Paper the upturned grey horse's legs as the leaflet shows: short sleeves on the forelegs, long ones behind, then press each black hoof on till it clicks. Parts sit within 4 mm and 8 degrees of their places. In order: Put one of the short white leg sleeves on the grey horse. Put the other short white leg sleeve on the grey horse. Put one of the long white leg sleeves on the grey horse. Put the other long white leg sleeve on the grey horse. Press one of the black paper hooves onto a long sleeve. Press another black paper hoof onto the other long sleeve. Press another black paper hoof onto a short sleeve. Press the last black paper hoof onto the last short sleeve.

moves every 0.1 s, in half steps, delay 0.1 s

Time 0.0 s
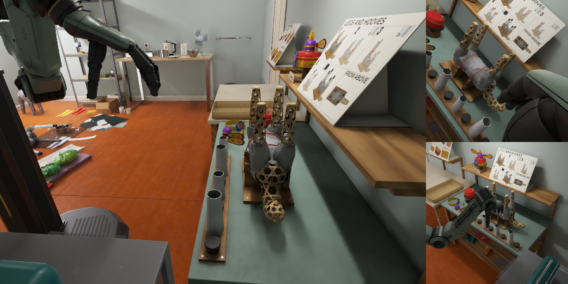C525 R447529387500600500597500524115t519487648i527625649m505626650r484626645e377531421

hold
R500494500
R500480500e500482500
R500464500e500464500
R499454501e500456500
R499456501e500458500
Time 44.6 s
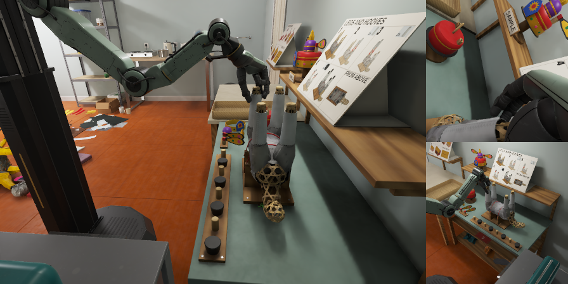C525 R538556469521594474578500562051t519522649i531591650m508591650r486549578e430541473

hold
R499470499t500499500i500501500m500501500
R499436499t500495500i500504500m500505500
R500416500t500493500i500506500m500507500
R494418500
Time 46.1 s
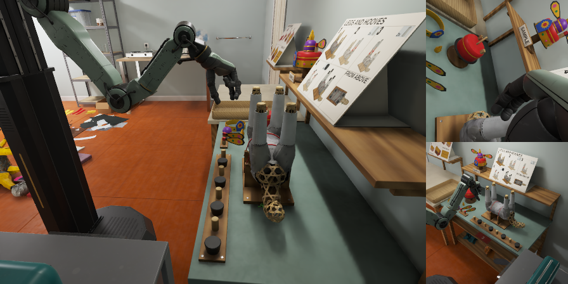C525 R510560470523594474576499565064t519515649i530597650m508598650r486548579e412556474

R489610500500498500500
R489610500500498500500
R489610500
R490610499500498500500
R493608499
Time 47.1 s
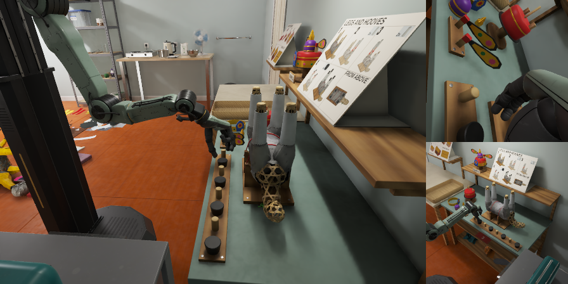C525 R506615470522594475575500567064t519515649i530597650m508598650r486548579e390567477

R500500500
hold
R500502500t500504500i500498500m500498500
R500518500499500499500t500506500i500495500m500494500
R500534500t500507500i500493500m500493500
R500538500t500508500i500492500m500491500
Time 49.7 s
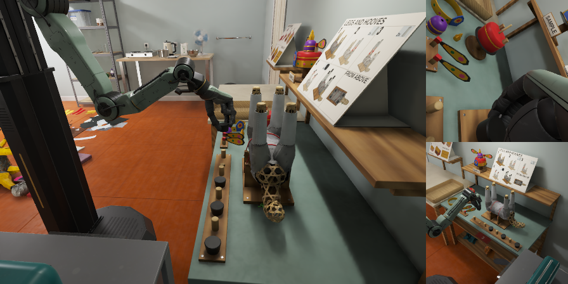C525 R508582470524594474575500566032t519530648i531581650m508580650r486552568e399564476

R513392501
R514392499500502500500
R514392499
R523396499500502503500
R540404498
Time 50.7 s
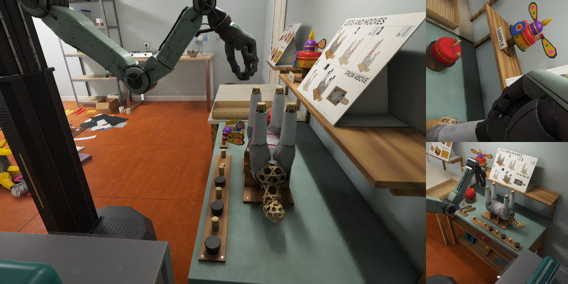C525 R530534469522594473577500564032t519530648i531581650m508580650r486552568e434536471

R592500492500502497500
R586500492
R575500493
R559500495
R532502497
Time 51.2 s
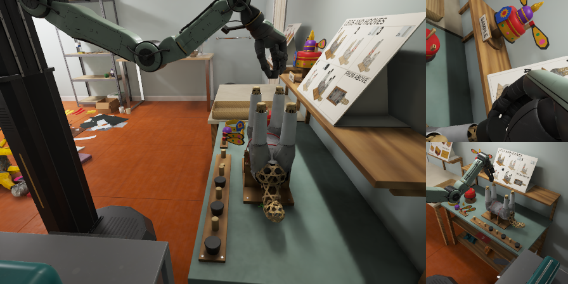C525 R554534467520594473577501563032t519530648i531581650m508580650r486552568e446517470

R511502500
R500502500t504529491i498484495
hold
R500504500
R504518496506500503500
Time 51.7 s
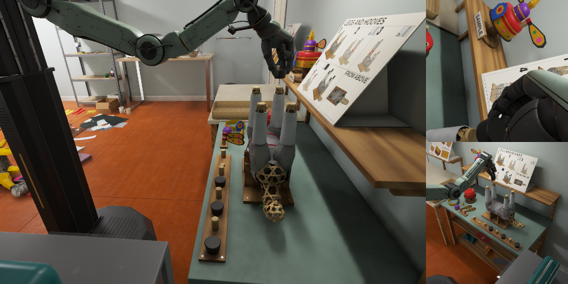C525 R558534467522594473577500563032t519530648i531581650m508580649r486552568e448513470

R505534494510500507500t503526492i498486496m499488496r500500499
R505534494509500508500t503522494i498488497m499491497
R501530496t503521495i498489497
R500526500503500500500t503522494i498488497
R499526501t503521495i498488497
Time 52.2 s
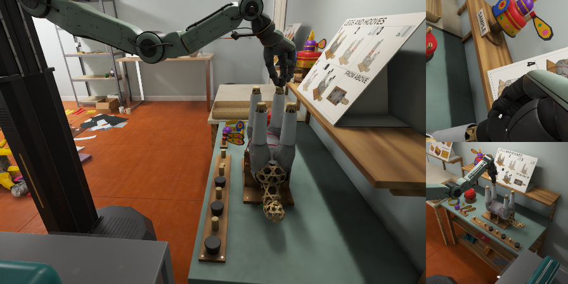C525 R559541466517596479577500563032t519530648i531581650m507580650r486552567e448511468

R500526500500500500500
R501526499
R500524500
R500522500
R500520500t503524493i498487496m500490496
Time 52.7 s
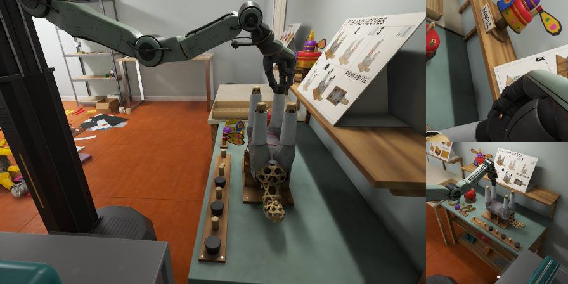C525 R559547466518596479577499563032t520529648i531581650m507580650r486552567e447514468

R500516500t504527492i498485496m500489496
R501506499t504530491i498484496m500487496
R501494499
R500492500
Rt503527492i498485496m501489496
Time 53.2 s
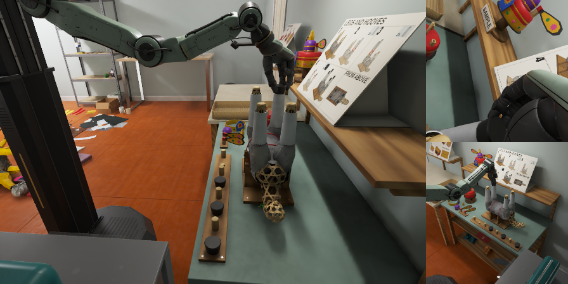C525 R559547466517596479577500563032t520530648i531581650m507580650r486552567e447514468

Rt503529491m500488495
Rt503530490i498484495
Rt502523494i498488497m500491497
R500496500t501508499i499496499m500497499
R500498500t500499500i500501500m501500500
Rm500501500
Rt500500499i500501500m500501500
R499484499t500500499m500501500
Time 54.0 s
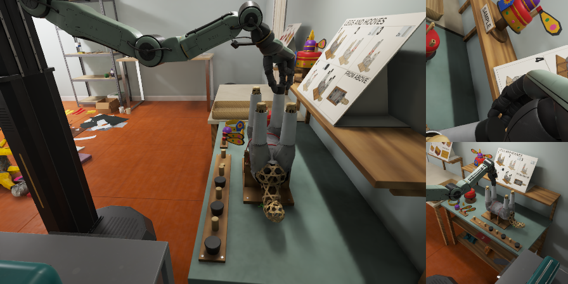C525 R559547466518596479577499563036t520527649i532583650m508582650r486552567e447514468

R497464500t500498500i499503500m500503500
R490442499t499494500i499506499m500508499r500498504
R477432498t499492500i499510499m500510499r500497507
R457454496499502501500t500490500i500510500m500511500r500497509
R439484495499504501500t500492500i500508500m500509500r500498507
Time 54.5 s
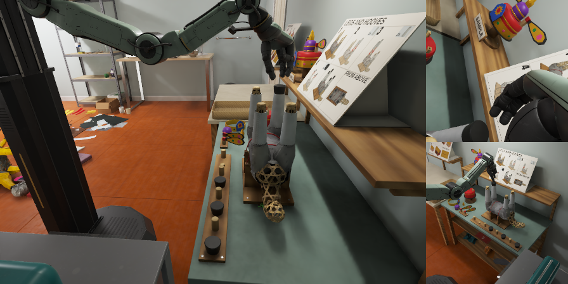C525 R556534465518596479578499563052t519521648i531592650m508591650r486549572e448512468

R429502494500504500500t500495500m500505500r500500506
R420506492499504501500t500498500i500502500
R412510492499504501500r500500502
R403512490499506501500
R398518487499506501500
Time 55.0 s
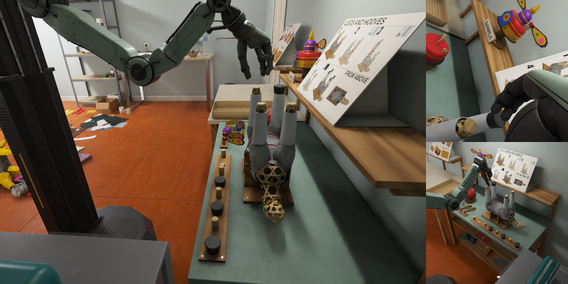C525 R534534463519595477580499560064t520514648i531598650m508598650r486549579e438530468

R402532483500506503500
R411550475499506504500
R429572468497508503500
R452588464499508501500
R470598459499506501500
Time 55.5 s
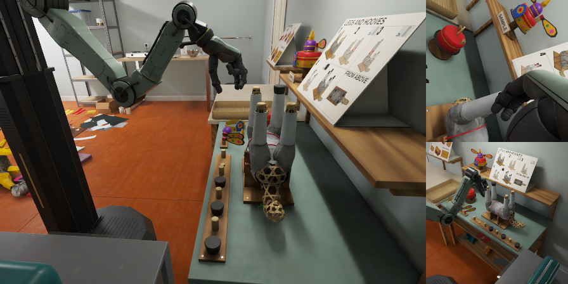C525 R510549456518595474584499554064t520514648i531598650m508598650r486548579e416552467

R481598458497506500500
R484600458497506500500
R486600460497506500500
R486600460499506499500
R486600460497506497500
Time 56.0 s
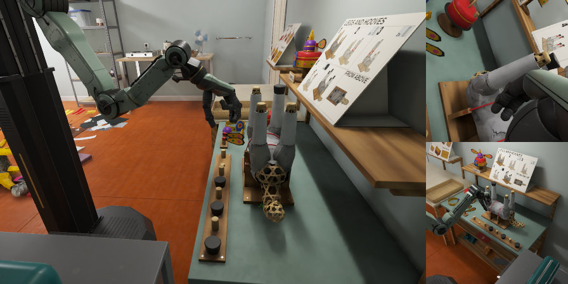C525 R506574445516595472587500550064t520514648i531598650m508598650r486548579e404560467

R487600461497506497500
R489600465497504497500
R492602471499504499500
R494604480499502499500
R497592489
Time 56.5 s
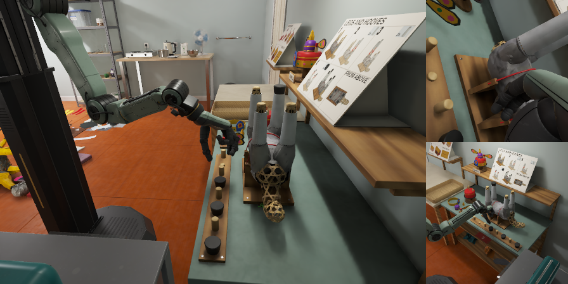C525 R503602435516594470589499546064t520514648i531598650m508598650r486548579e393565468

R497576497
R500544500
R500516503
hold
R500500500
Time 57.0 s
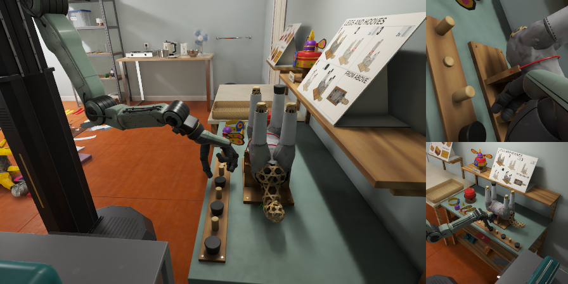C525 R503616435517594469589499546064t520514648i531598650m508598650r486548579e390566469

Rt500501500i500499500m500499500
R500512500t500505500i500496500m500496500
R500530500499502501500t500506500i500494500m500494500
R497538500t500509500i500492500m500492500
R497532500t500510500i500491500m500491500
R499528499t500510500i500489500m500490500
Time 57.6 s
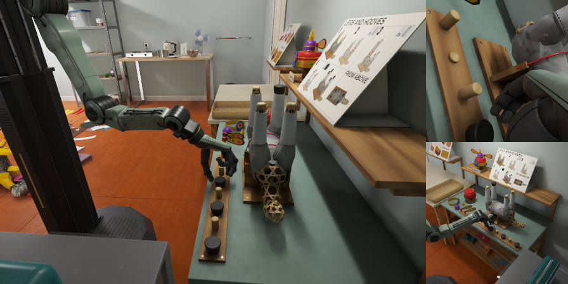C525 R503621434516594469589500545053t520520648i531592650m508592650r486548579e390566469

R500526500t500509500i500489500m500489500
R500516500t500508500i500495500m500495500
Rt500505499i499498499m500498499
Rt502516496i499494498m500495497r500501497
Rt503526491i498488496m500489495r500500496
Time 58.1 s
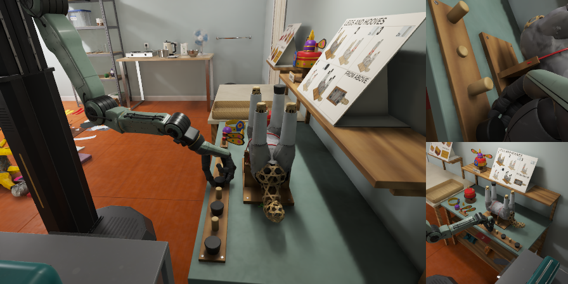C525 R503626434516594469589500545035t519528649i531582650m508582650r486548579e390566469

Rt503527491i498486496m500488495
R500478500t502527492i498483496m499486496r500500497
R500450500m499486496r500500497
R501422501r500500497
R502406504r500501497
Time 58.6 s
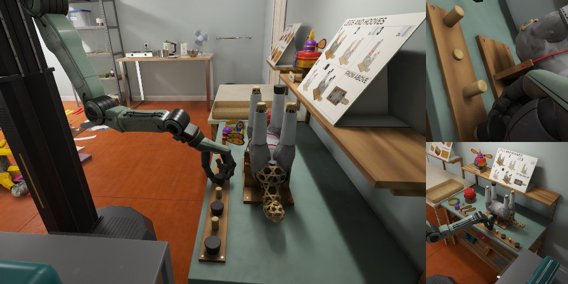C525 R503621434516594469589500545030t520531648i531582650m508580649r486549574e390566469

R505396510501498501500r500501497
R506396517501496501500
R511398524500496500500r500501497
R513400531499494501500
R514402535500494503500
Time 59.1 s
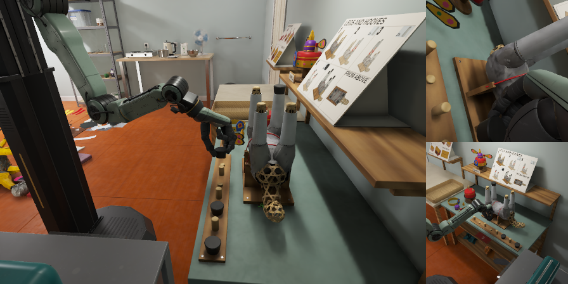C525 R504594438517594469588499547030t519531648i531581650m508580649r486550570e394565468

R516402536501494501500r500501499
R516402539501494501500
R516402539501494501500
R516402539500492500500
R514402538500492500500
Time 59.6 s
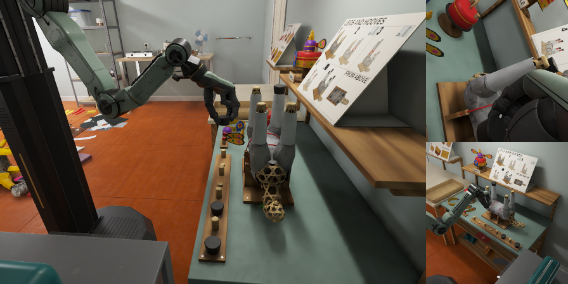C525 R508567448518594470585500552030t519531648i531581650m508580649r486551568e406559468

R519404539501494501500
R523406540501494501500
R540416539501492501500
R560430541500492500500
R578452539500494500500
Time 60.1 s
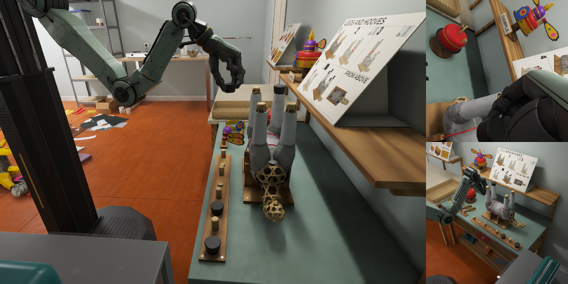C525 R516539460520594472581500559030t519531648i531581650m508580649r486551568e426543468

R589474533500494500500
R583490525500494500500
R569496517
R542500511500498497500
R516500504
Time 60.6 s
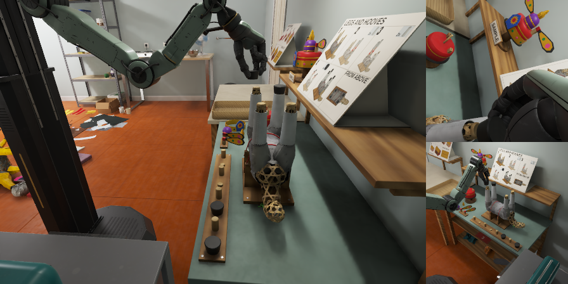C525 R537534468520594473578501562030t519531648i531581650m508580649r486551568e438530471

hold
hold
hold
hold
hold
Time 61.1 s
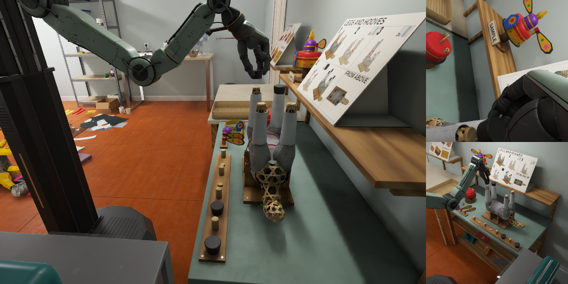C525 R538534468521594473578500563030t519531648i531581650m508580649r486551568e438531471

R500502500
hold
hold
R501516499506500503500
R501532496512500505500
R501534496510500504500
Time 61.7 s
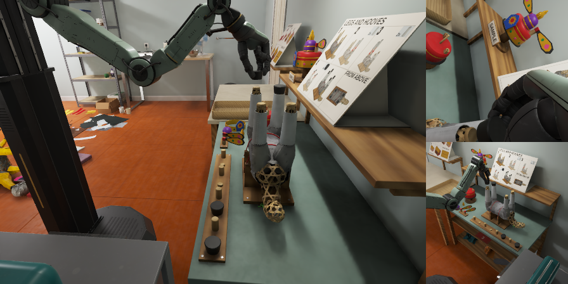C525 R538535468521594474578500563030t519531648i531581650m508580649r486551568e437531471

R500528497506500503500
R499526501
R500524503
R501524501
R500524500
